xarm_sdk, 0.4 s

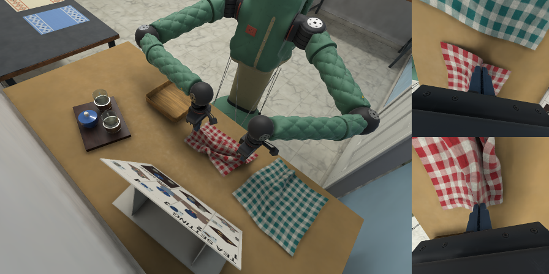R 806 24 869, 0 0 -100, 99 -10 0, 2. L 824 270 871, 0 0 -100, 97 -24 0, 2. Base. Camera 1325 276 1618, -54 -21 -81, -51 85 12
right.set_servo_cartesian([806.2, 23.5, 868.8, -179.9, -0.1, 84.0])
right.set_gripper_position(16)
left.set_servo_cartesian([823.8, 269.8, 871.1, 179.9, 0.0, 76.3])
left.set_gripper_position(18)
base.move(0.0, 0.0, 0.0)

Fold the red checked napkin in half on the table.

right.set_servo_cartesian([818.2, 18.9, 938.3, -179.8, 0.1, 82.7])
left.set_servo_cartesian([848.8, 271.8, 939.5, 179.8, -0.2, 80.4])
left.set_gripper_position(10)
